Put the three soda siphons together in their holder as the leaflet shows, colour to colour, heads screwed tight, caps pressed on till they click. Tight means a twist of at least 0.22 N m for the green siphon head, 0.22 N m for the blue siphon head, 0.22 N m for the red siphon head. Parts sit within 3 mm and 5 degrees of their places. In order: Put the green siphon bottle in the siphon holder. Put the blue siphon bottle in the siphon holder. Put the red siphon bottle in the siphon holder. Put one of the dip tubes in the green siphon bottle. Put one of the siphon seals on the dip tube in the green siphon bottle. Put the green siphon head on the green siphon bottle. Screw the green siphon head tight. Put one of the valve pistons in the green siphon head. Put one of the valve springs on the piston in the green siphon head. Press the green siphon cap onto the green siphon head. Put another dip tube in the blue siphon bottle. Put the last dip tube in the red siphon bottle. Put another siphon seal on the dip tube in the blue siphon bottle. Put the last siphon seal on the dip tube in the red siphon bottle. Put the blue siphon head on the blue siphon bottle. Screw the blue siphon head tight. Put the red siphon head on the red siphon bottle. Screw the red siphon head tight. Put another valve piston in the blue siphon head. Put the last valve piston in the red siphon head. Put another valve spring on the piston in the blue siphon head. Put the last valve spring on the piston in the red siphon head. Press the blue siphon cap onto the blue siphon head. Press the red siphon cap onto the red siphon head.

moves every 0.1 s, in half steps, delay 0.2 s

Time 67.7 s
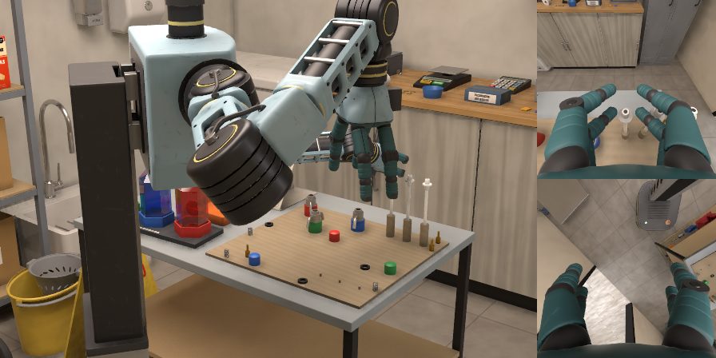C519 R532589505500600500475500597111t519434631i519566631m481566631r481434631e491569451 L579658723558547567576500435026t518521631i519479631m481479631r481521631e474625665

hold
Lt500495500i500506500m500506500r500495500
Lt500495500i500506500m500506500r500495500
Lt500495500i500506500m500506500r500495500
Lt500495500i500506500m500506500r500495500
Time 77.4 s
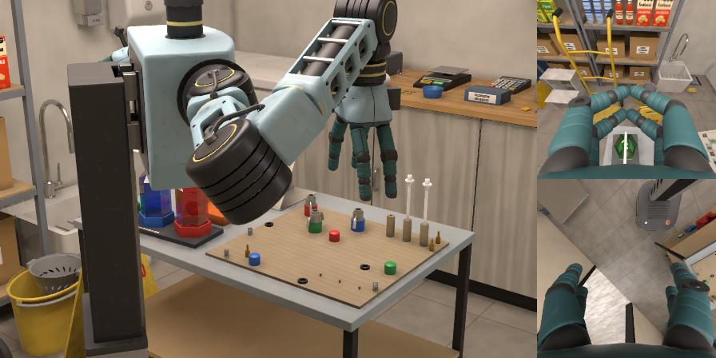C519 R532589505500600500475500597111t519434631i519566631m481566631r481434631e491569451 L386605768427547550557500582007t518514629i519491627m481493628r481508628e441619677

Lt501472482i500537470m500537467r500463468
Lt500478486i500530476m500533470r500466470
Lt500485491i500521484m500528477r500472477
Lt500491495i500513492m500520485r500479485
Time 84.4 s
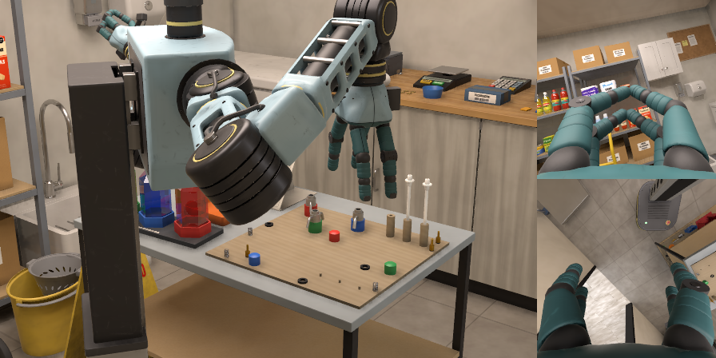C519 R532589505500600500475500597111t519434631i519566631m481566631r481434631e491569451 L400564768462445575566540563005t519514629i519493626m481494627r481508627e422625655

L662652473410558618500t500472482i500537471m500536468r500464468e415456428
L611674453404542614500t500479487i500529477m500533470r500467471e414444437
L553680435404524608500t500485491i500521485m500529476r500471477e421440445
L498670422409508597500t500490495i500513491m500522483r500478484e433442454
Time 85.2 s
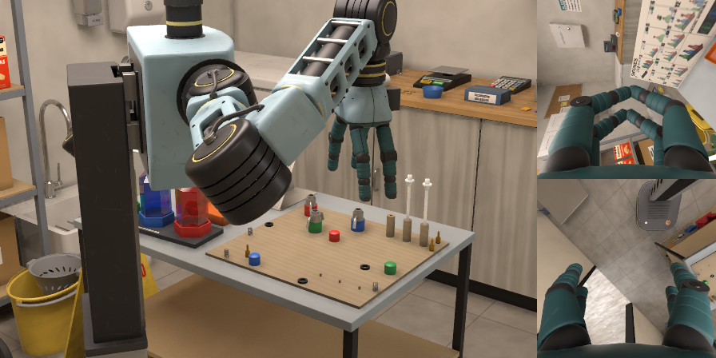C519 R531589505500600500475500597111t519434631i519566631m481566631r481434631e491569451 L433611754525540588480591464000t519509627i519498623m481495626r481506626e401613635

L453532457471486533500t500499499i500501500m500507496r500494497e482476490
L472518476t500482490i500523486m500525482r500475483
L488508489491496510500t499472482i500537471m500536468r500463468
Lt499479487i500529477m500533471r500466471
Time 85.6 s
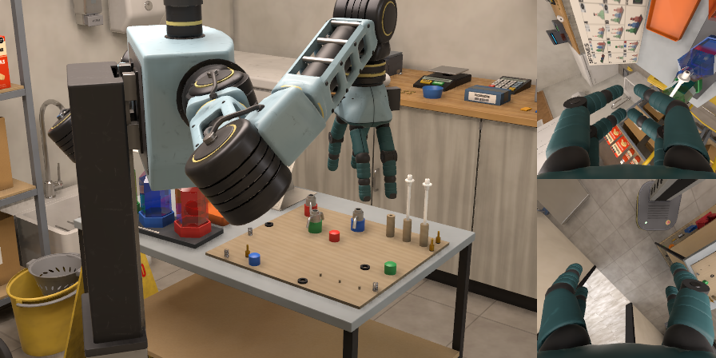C519 R531589505500600500475500597111t519434631i519566631m481566631r481434631e491569451 L423621744504563578462573443007t519514629i519491627m481495627r481507627e398608632

Lt500487493i500518487m500526480r500473480
L500500500t500493497i500510494m500519487r500481487
Lt500499500i500502499m500511494r500489494
Lt500505502i500493503m500502499r500498499
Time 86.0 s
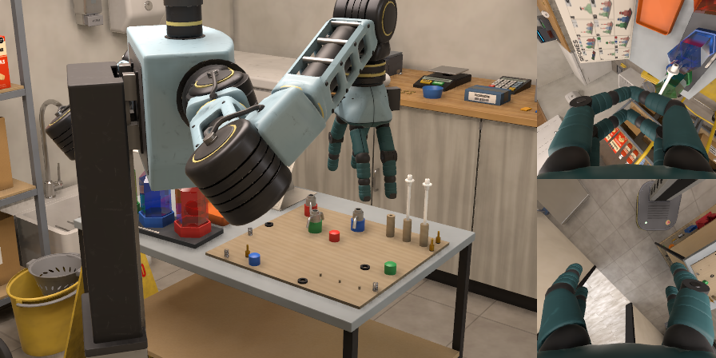C519 R531589505500600500475500597111t519434631i519566631m481566631r481434631e491569451 L422621743501565576461570441000t519509626i519499623m481496626r481506626e397608633

Lt500510504i500486506m500495503r500505503
L502504499m500494503r500505503
L502512495t500507503i500488505m500489504r500510503e512516492
L507526489t500506502i500489503m500484503r500514503e526532483
L512544481499500498500t500505501i500491502m500484502r500514502e536542470
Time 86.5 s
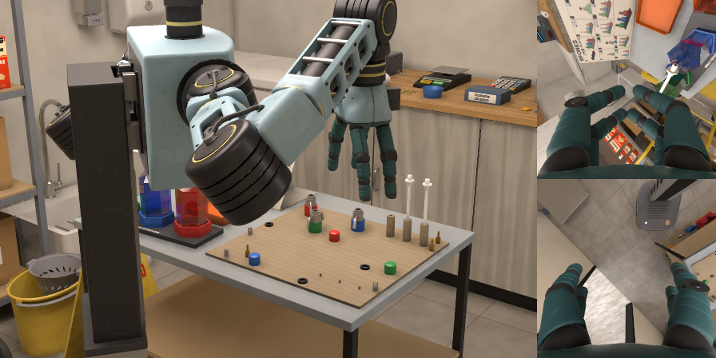C519 R531589505500600500475500597111t519434631i519566631m481566631r481434631e491569451 L422621743501565576461570441015t518518630i519487628m481491628r481510629e398608632

L520564472m500490501r500509501e539540459
L524582464t500501500i500497501m500496500r500504500
L525592462499502498500i500499500
L523592462t500499500i500501500m500501500r500499500
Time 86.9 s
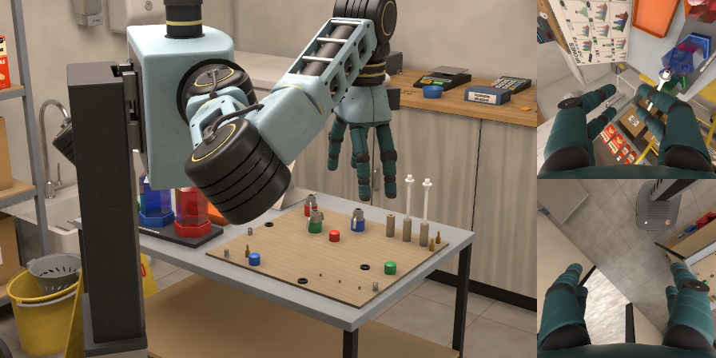C519 R531589505500600500475500597111t519434631i519566631m481566631r481434631e491568451 L424627741502565576462571440029t518523631i519478631m481477631r481523631e402613629

L519586470
L514574478t500499500m500502500r500498500
L509558488
L504540494t500499500e505502490
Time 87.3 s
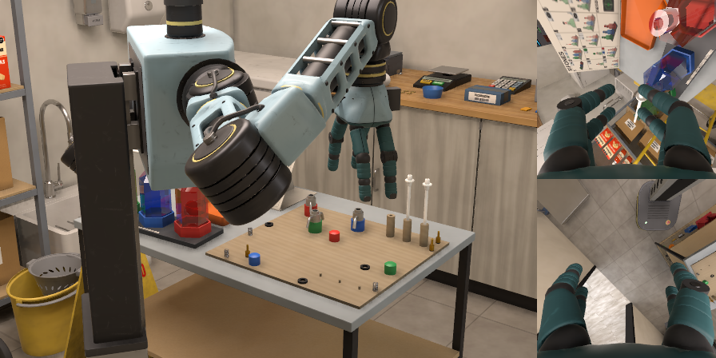C519 R532589505500600500475500597111t519434631i519566631m481566631r481434631e491568451 L428644734503565576462571441029t518522631i519478631m481477631r481523631e409618618

L501526497r500499500e497496497
hold
Li500501500m500501500r500499500
hold
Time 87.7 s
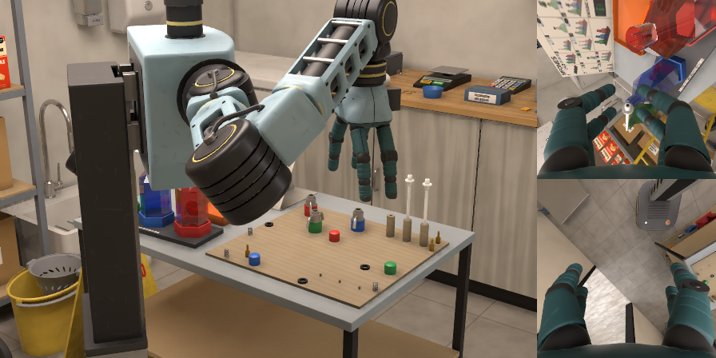C519 R532589505500600500475500597111t519434631i519566631m481566631r481434631e491569451 L428651733503565576462571441027t518522631i519478631m481478631r481522631e410619617

hold
L501502502
hold
L498502505
L497504510
L493508517
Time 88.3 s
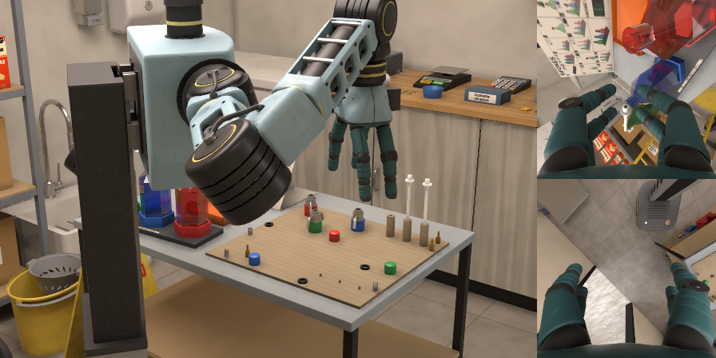C519 R532589505500600500475500597111t519434631i519566631m481566631r481434631e491569451 L428651733503565576462571441026t518521631i519479631m481479631r481521631e410618617

L489514523
L486516528501500502500
L485516531
L488516527
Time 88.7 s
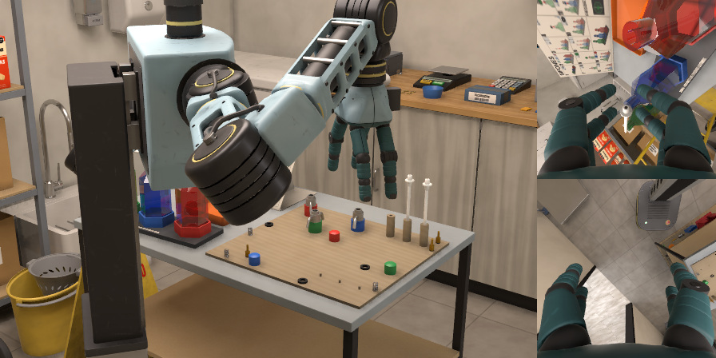C519 R532589505500600500475500597111t519434631i519566631m481566631r481434631e491569451 L427653735503565576462571441026t518521631i519479631m481479631r481521631e409619620

L491512522
L493508515
L495504510
hold
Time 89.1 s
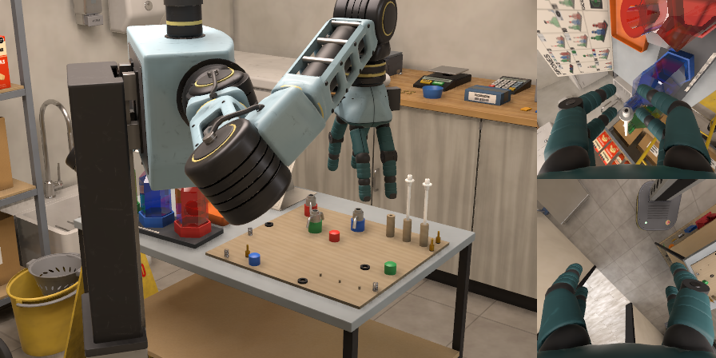C519 R531589505500600500475500597111t519434631i519566631m481566631r481434631e491569451 L425655740503565576461571441026t518521631i519479631m481479631r481521631e409619623

L499502503
hold
hold
hold
hold
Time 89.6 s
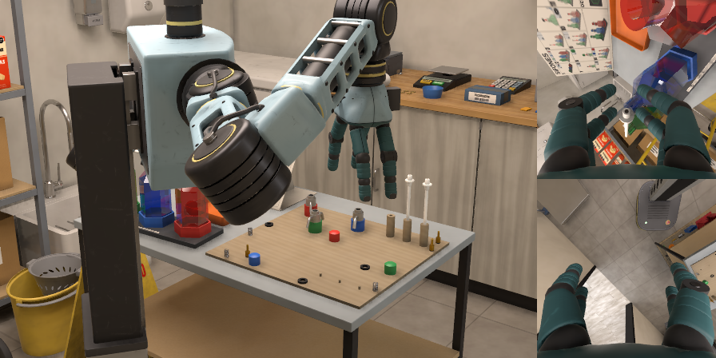C519 R532589505500600500475500597111t519434631i519566631m481566631r481434631e491569451 L425656741503565576461571441026t518521631i519479631m481479631r481521631e409619624

L501502502
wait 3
Lt500496499i500503500m500503500r500497500
Lt500494499i500504500m500504500r500495500
Lt500495500m500504500
Lt500496500i500504500m500504500r500495500
Lt500496500i500504500m500504500r500495500
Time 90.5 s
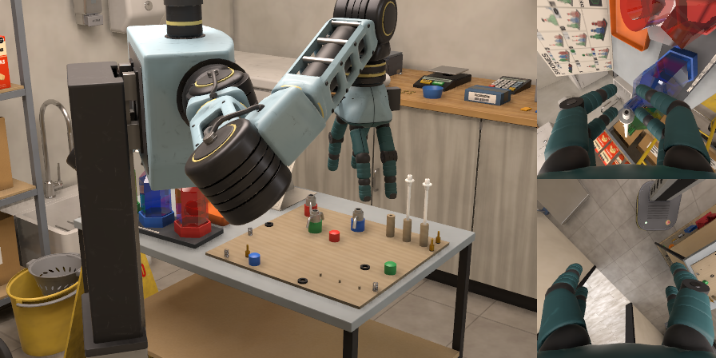C519 R532589505500600500475500597111t519434631i519566631m481566631r481434631e491569451 L425656741503565576461571441020t518517631i519481631m481481631r481518631e409620624

Lt500495500i500504500m500504500
Lt500496500i500504500m500504500r500495500
Lt500496500i500504500m500504500r500495500
Lt500496500i500504500m500504500
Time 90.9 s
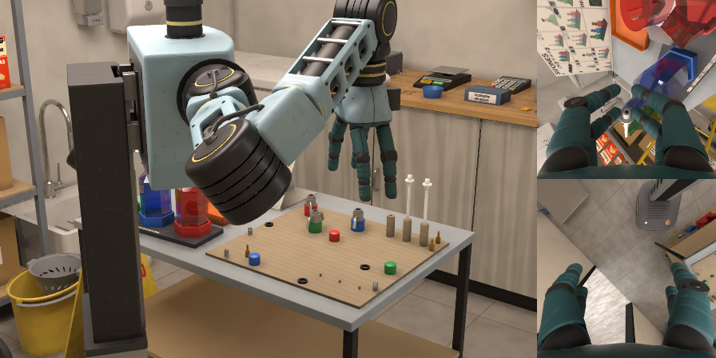C519 R532589505500600500475500597111t519434631i519566631m481566631r481434631e491569451 L425656741503565576461571441010t518512631i519486631m481486631r481513631e409620624

Lt500496500i500504500m500499500r500501500
Lt500496500i500504500
Lt500496500i500504500m500500499
Li500504500
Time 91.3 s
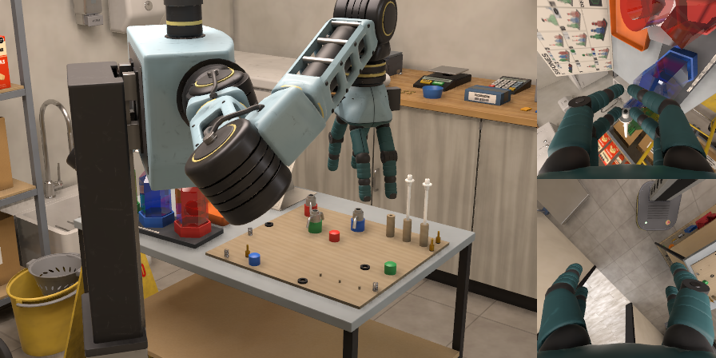C519 R532589505500600500475500597111t519434631i519566631m481566631r481434631e491569451 L425656741503565576461571441001t518507631i519490631m481486632r481512632e409620624

Li500504500
Lt500497498i500505498m500506498r500494498
L500498500
Lt500496498r500494498
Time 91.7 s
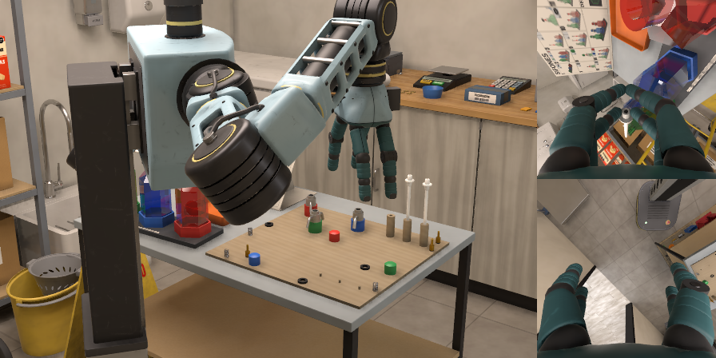C519 R532589505500600500475500597111t519434631i519566631m481566631r481434631e491569451 L425656741503565576461571441000t518506631i519492632m481486631r481513631e409620624

L500494500
L500492500
L500492500t500497499
L501492502
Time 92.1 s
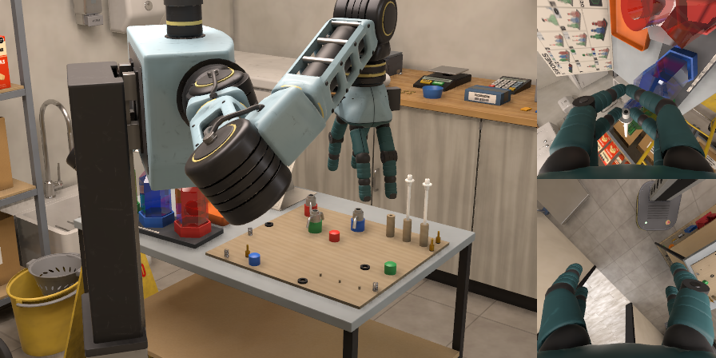C519 R532589505500600500475500597111t519434631i519566631m481566631r481434631e491569451 L425655741503565576461571441000t518505631i519492631m481487631r481512631e409619624

hold
hold
hold
hold
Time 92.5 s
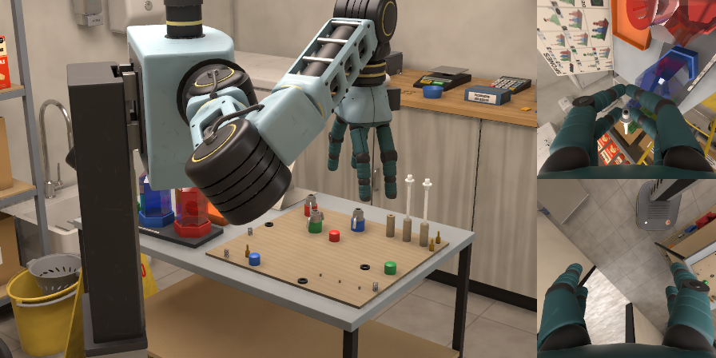C519 R532589505500600500475500597111t519434631i519566631m481566631r481434631e491569451 L425654741503565576461571441000t518505631i519492631m481487631r481512631e409619624

L500494500i500504498
L500486500
L498472501500498500500t500498499
L498460501
L497448503502494493500
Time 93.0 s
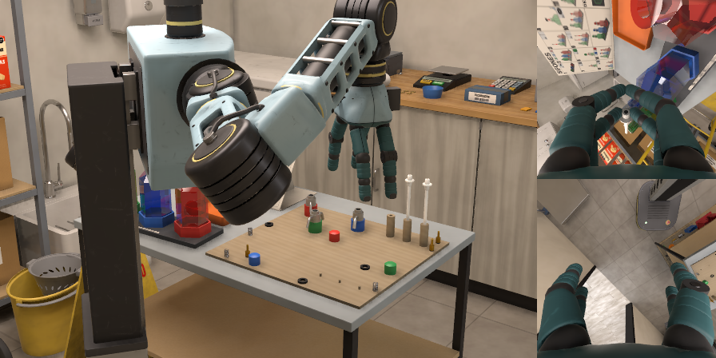C519 R532589505500600500475500597111t519434631i519566631m481566631r481434631e491569451 L425652741502565576461571441000t518505631i519492631m481487631r481512631e408619624

L494442508502492487500
L490438514503486478500
L487438517503480471500
L485438518503476467500
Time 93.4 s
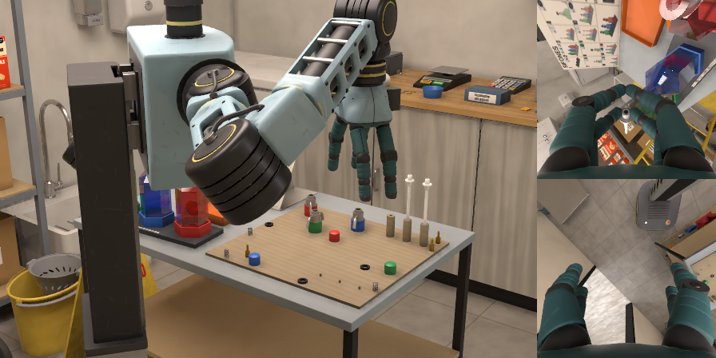C519 R532589505500600500475500597111t519434631i519566631m481566631r481434631e491569451 L424644741503565576466573440000t518505631i519492631m481487631r481512631e407618625

L484438520505472465500i500503498
L482438521506472462500
L480440522506472462500
L480440522506472462500
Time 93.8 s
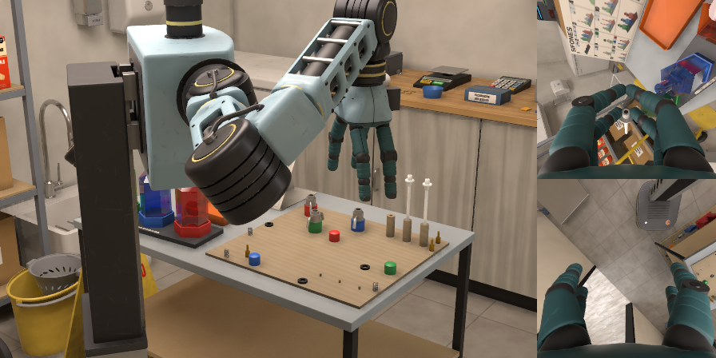C519 R531589505500600500475500597111t519434631i519566631m481566631r481434631e491569451 L421632745504562578493578438000t518505631i519492630m481487631r481512631e408619630

L480440522506472462500
L480438522506472462500
L478440521505472460500
L478442521505472460500
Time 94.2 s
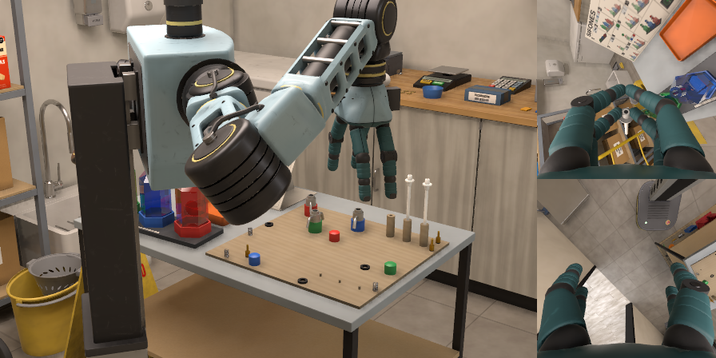C519 R531589505500600500475500597111t519434631i519566631m481566631r481434631e491569451 L418622749505559580520578441000t518505631i519492630m481487631r481512631e409620635

L476448521505470460500
L473454524506470462500
L471462527506470462500
L468472528506472462500
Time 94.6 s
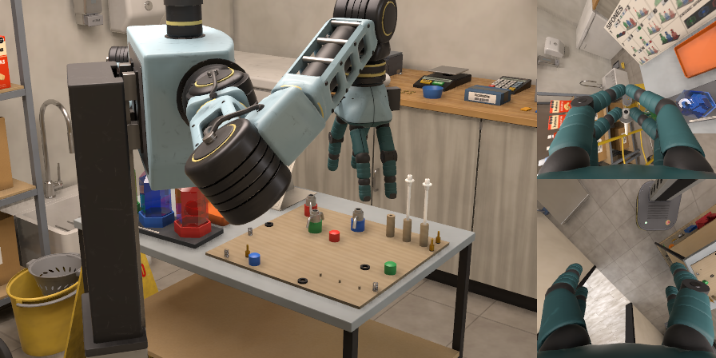C519 R531589505500600500475500597111t519434631i519566631m481566631r481434631e491569451 L414613752505556583547572448000t518505631i519492630m481487631r481512631e411621642

L466478529506472462500
L462482530506472462500
L462484530504472463500
L462486530504472463500
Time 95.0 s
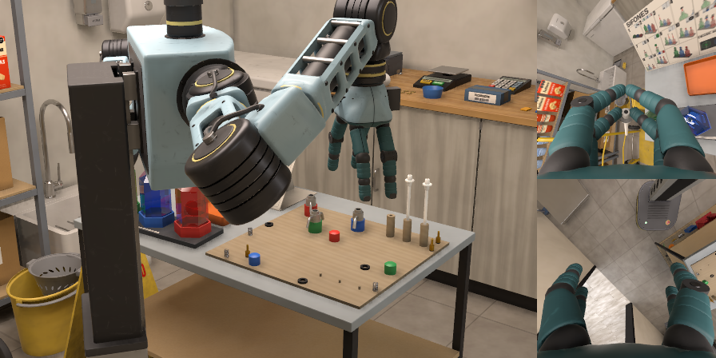C519 R531589505500600500475500597111t519434631i519566631m481566631r481434631e491569451 L408609757504553585569560459000t518505631i519492630m481487631r481512631e414622648

L463486528504472463500
L463486528506470462500
L463486528506470462500
L461486528506470462500
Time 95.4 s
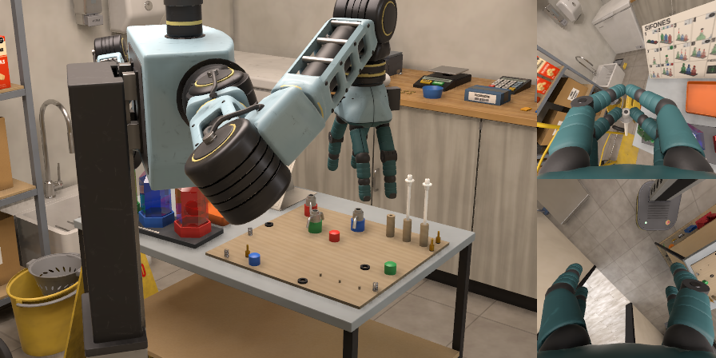C519 R531589505500600500475500597111t519434631i519566631m481566631r481434631e491569451 L402606763502551586586543473000t518505631i519492630m481487631r481512631e417622655

L461486528506472462500
L462488526506472462500
L466492523506472462500
L471496519505472465500
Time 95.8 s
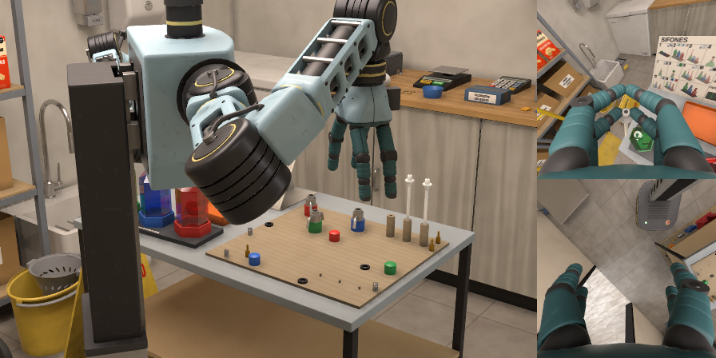C519 R531589505500600500475500597111t519434631i519566631m481566631r481434631e491569451 L395604768499548588597522489000t518505631i519492630m481487631r481512631e420621661

L477498514504476469500
L486500507503482478500
L492502503501488485500
hold
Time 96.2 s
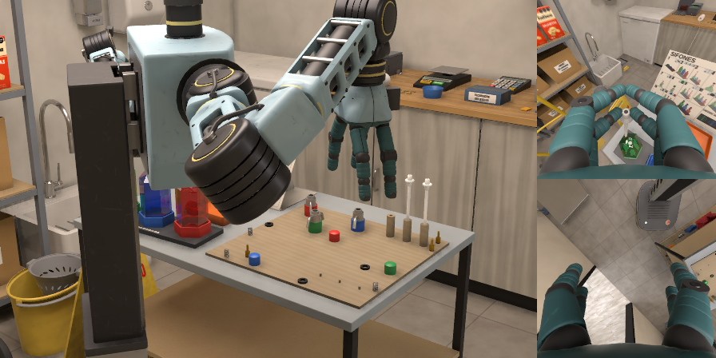C519 R531589505500600500475500597111t519434631i519566631m481566631r481434631e491569451 L391604770496547588600504503000t518505631i519492630m481487631r481512631e423620665

L500502500501496496500
L500500500
hold
hold
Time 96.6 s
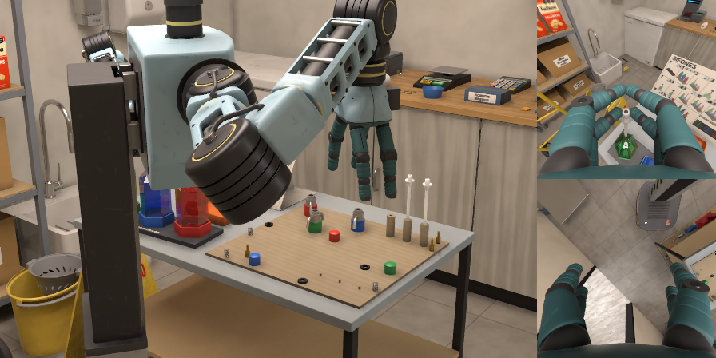C519 R531589505500600500475500597111t519434631i519566631m481566631r481434631e491569451 L391604771495547588600500506000t518505631i519492630m481487631r481512631e424620666

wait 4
L501498497
hold
hold
hold
L500500494
L502500487
L502504480
L502506476
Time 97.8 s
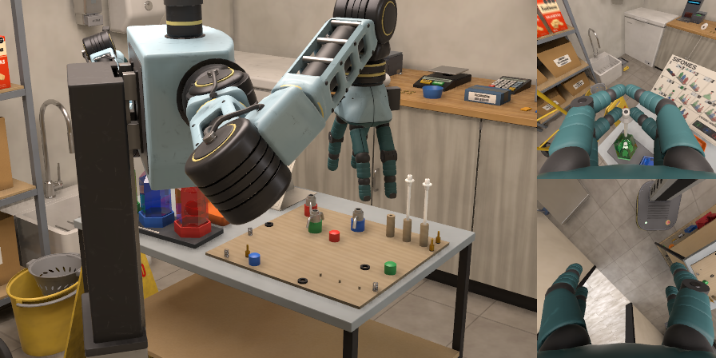C519 R531589505500600500475500597111t519434631i519566631m481566631r481434631e491569451 L391604770495547588600500506000t518505631i519492630m481487631r481512631e424620666

L502510476
L502514480501500502500
L502518487
L502522493e500510483
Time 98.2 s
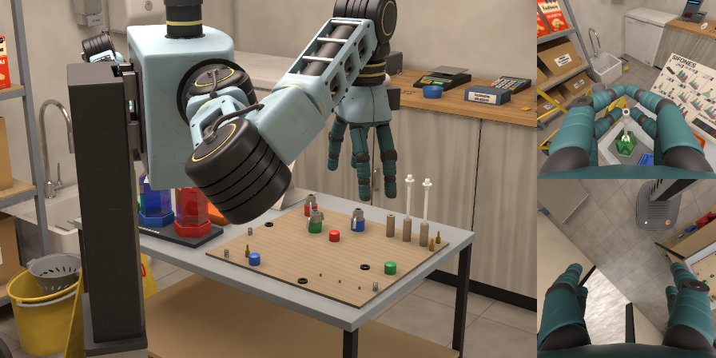C519 R531589505500600500475500597111t519434631i519566631m481566631r481434631e491569451 L391606766495547588600500506000t518505631i519492630m481487631r481512631e425623662

L501532497
L500542500
L500558500
L500570500
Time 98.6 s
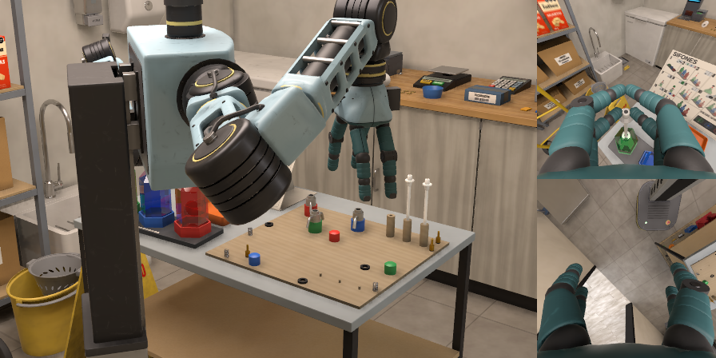C519 R531589505500600500475500597111t519434631i519566631m481566631r481434631e491569451 L391610765494547588600501506000t518505631i519492630m481487631r481512631e425625660

L500580500
L501588497
L501592497
L501592497
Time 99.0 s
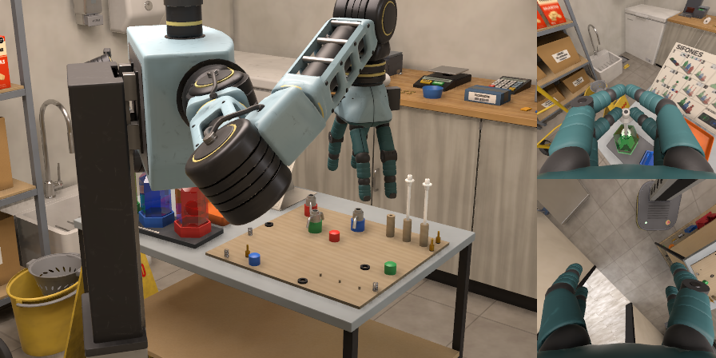C519 R532589505500600500475500597111t519434631i519566631m481566631r481434631e491569451 L391621766494547588600500506000t518505631i519492630m481487631r481512631e429628656

L499592498
L500588500
L500582500
L500572500
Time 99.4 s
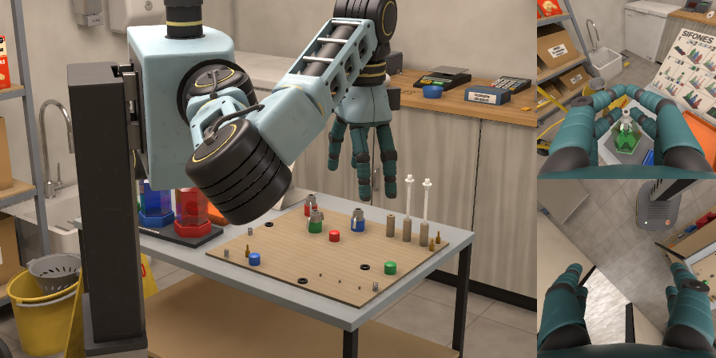C519 R532589505500600500475500597111t519434631i519566631m481566631r481434631e491569451 L391637765495547588600500506000t518505631i519492630m481487631r481512631e432630653

L499556498
L501540497
L501524497
L500512500
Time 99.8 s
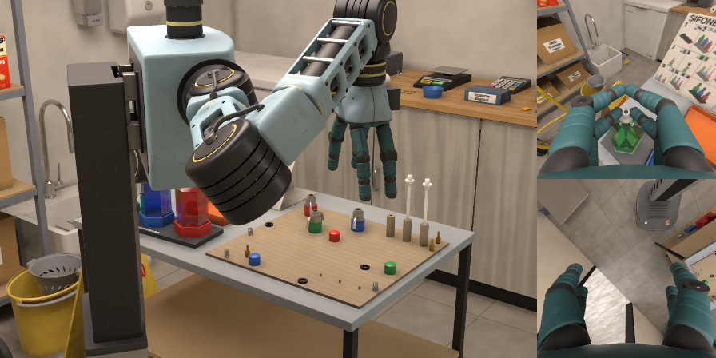C519 R532589505500600500475500597111t519434631i519566631m481566631r481434631e491569451 L391648765495547588600500506000t518505631i519492630m481487631r481512631e433631651

L500506500
hold
hold
hold
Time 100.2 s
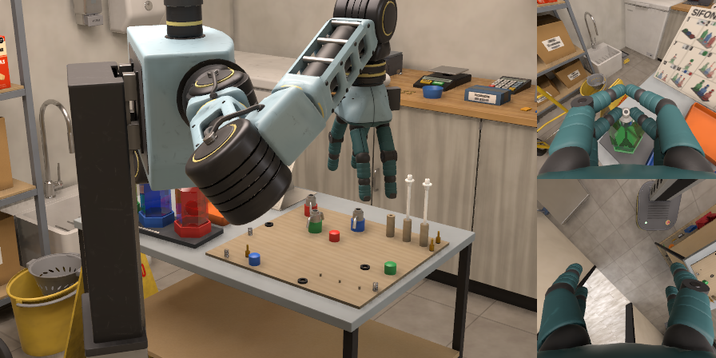C519 R532589505500600500475500597111t519434631i519566631m481566631r481434631e491569451 L391651765494547588600500506000t518505631i519492630m481487631r481512631e433631651

hold
Lt500503500i500499500m500501500r500498499
Lt500512501i500490501m500494500r500506500
Lt500519500i500484501m500489500r500512500
Lt500517500i500485500m500489500r500513500
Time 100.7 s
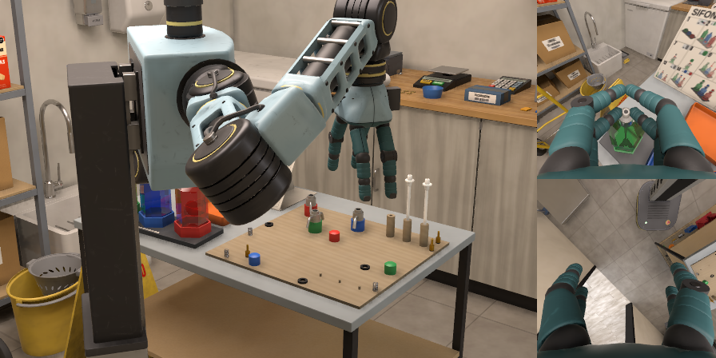C519 R532589505500600500475500597111t519434631i519566631m481566631r481434631e491569451 L391651765494547588600500506000t518507631i519491630m481487631r481512631e433631651

Lt500510500i500490500m500493500r500509500
Lr500504500
Lt500501500i500499500
Lt500499500
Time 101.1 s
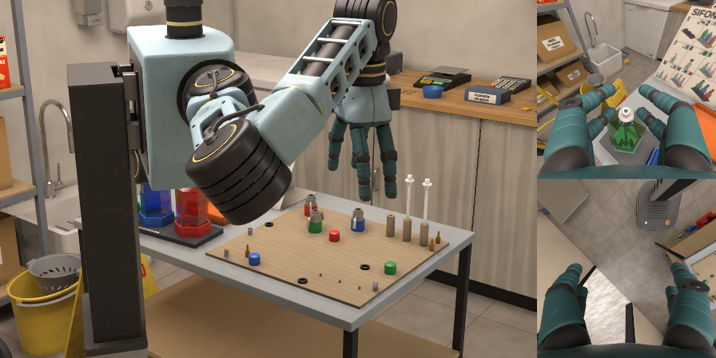C519 R532589505500600500475500597111t519434631i519566631m481566631r481434631e491569451 L391651765494547588600500506033t518525631i519476631m481476631r481524631e433631651

L499496498t500499500
L500490494
L500482489
L501472485
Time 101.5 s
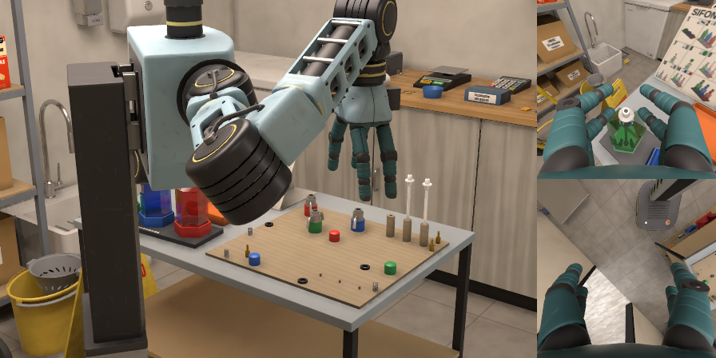C519 R532589505500600500475500597111t519434631i519566631m481566631r481434631e491569451 L391650765494547588600500506033t518524631i519475631m481476631r481524631e433631651

L502466480
L502466480
L500470483
L500478489
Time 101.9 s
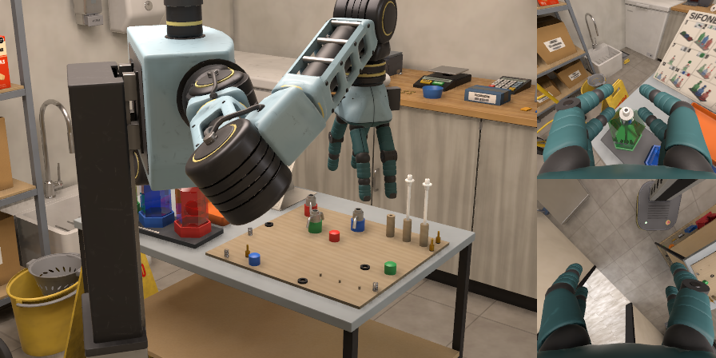C519 R532589505500600500475500597111t519434631i519566631m481566631r481434631e491569451 L391646763494547588600500506033t518524631i519475631m481476631r481524631e433632649

L500486494
hold
hold
hold
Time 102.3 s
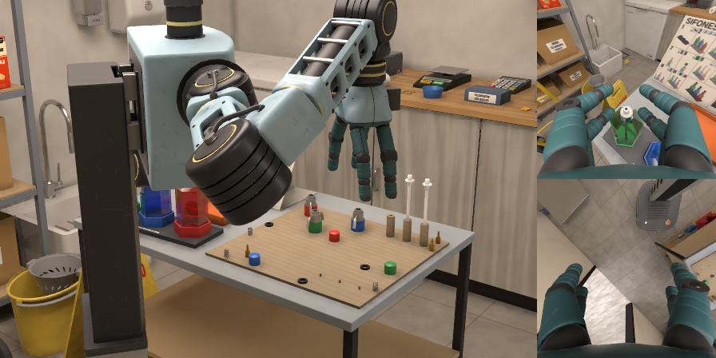C519 R532589505500600500475500597111t519434631i519566631m481566631r481434631e491569451 L391642761494547588600500506033t518524631i519475631m481476631r481524631e433632648

hold
B503508500
B508521499
B512534499
B513538499
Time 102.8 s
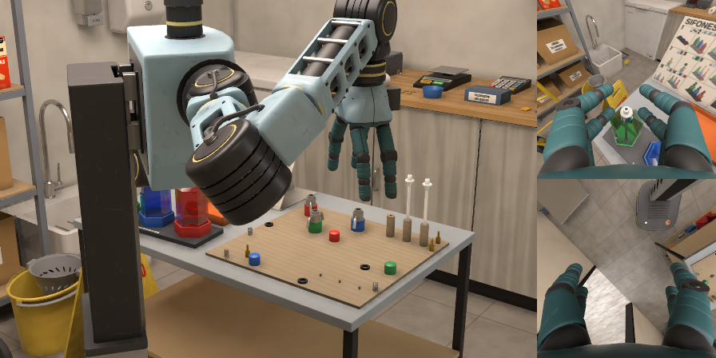C519 R532589505500600501475499597111t519434631i519566631m481566631r481434631e491569454 L391641762494546589600500506033t518524631i519475631m481476631r481524631e433632652

B512533499
B507519499
hold
hold
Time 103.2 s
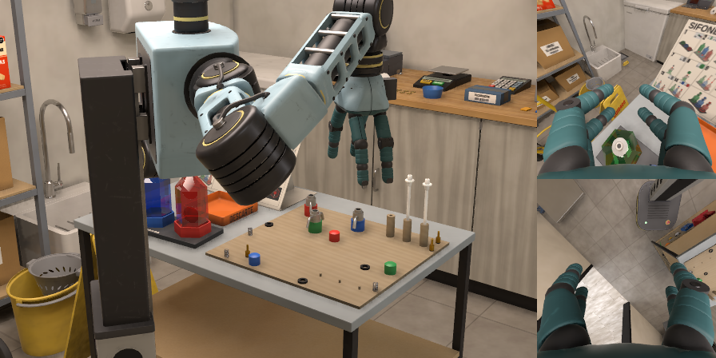C519 R533588524500600499475501597111t519434631i519566631m481566631r481434631e492569468 L394644780495547588600501506033t518524631i519475631m481476631r481524631e435632666

hold
hold
hold
hold
